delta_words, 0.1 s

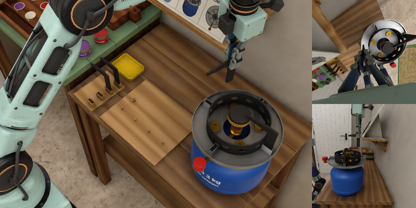R 175 844 712, 0 100 0, 51 0 -86, 4. Camera 1214, -2 82 57, 100 2 0

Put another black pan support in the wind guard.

R right 48 down 6 near 18 ccw 8 close 4
